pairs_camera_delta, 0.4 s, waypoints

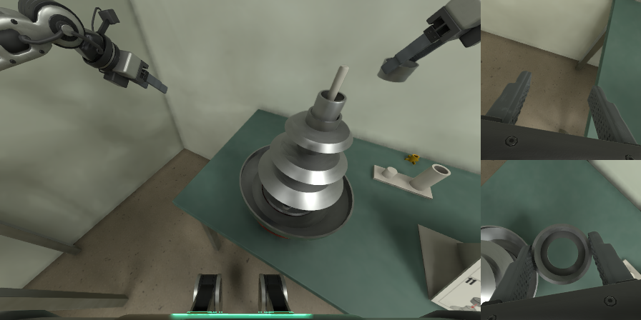R 339 -207 341, -23 24 94, 88 -36 31, 59. L -256 -217 468, 27 7 96, 91 32 -28, 64. Base. Head 0 49. Camera 490, 0 -66 -75

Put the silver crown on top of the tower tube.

R: position x=-86 y=-5 z=-77 rotation rx=+0.1 ry=-20.5 rz=-22.6 grip=-4 | L: position x=+0 y=+0 z=+0 | base forward=+0 left=+0 turn_left=+0.0 | head pan=+0.1 tilt=+0.0
